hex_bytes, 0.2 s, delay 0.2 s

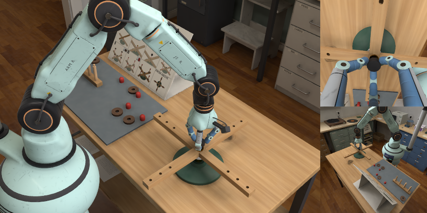R 128 918 885, 0 100 1, -96 0 -27, 29, tips 0 -22 146, 20 12 146, -20 11 146. Base. Camera 1039, 0 65 76, 100 1 0

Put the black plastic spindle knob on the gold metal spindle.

8028048047F080026ABC18007EF8007F47F4800800800800800800800
